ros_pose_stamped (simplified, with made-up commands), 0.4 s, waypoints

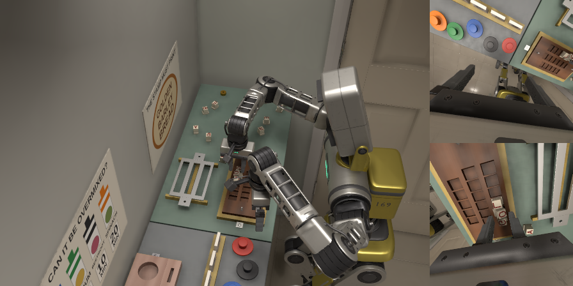R 406 -77 73, 0 -1 -100, 99 -11 0, 32. L 325 229 243, 0 0 -100, 7 -100 0, 110. Base. Camera 345 1084 1382, 8 -70 -71, -99 -10 -2
right_pose: {position: {x: 0.4059, y: -0.0773, z: 0.0733}, orientation: {x: 0.746, y: 0.666, z: -0.005, w: 0.005}}
right_gripper: {position: 0.0318}
left_pose: {position: {x: 0.3251, y: 0.2291, z: 0.2426}, orientation: {x: -0.999, y: -0.033, z: 0.001, w: 0.001}}
left_gripper: {position: 0.1100}
base: {forward: 0.0000, left: 0.0000, turn_left: 0.000}

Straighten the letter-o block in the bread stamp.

right_pose: {position: {x: 0.4053, y: -0.0777, z: 0.0476}, orientation: {x: 0.746, y: 0.666, z: -0.002, w: 0.001}}
base: {forward: 0.0000, left: 0.0000, turn_left: -0.001}
